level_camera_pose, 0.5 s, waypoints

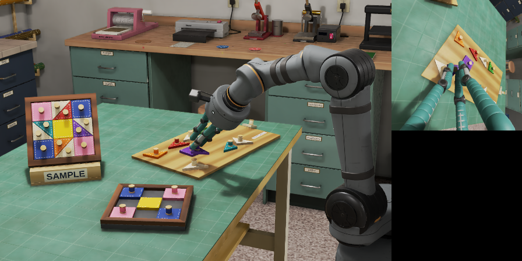R -6 559 1465, -46 72 52, -49 -69 53, 16. Camera 641, -1 34 94, 100 2 0
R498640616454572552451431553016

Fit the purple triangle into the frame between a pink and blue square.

R490639599433572515430431516000
